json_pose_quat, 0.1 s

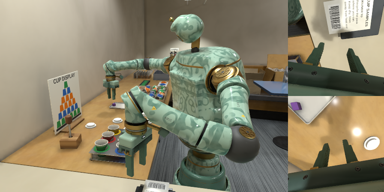R 428 -497 116, 0 1 -100, -57 82 0, 33. L 472 336 132, 1 0 -100, 75 66 0, 57. Base. Camera 610 872 518, -28 -92 -28, -96 29 -1
{"right": {"position": [0.428, -0.497, 0.116], "rotation": [0.001, -0.299, 0.954, 0.003], "gripper": 0.033}, "left": {"position": [0.472, 0.336, 0.132], "rotation": [0.003, 0.413, 0.911, 0.001], "gripper": 0.057}, "base": [0.000, 0.000, 0.000]}

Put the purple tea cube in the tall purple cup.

{"right": {"position": [0.415, -0.552, 0.115], "rotation": [0.002, -0.272, 0.962, -0.002]}}
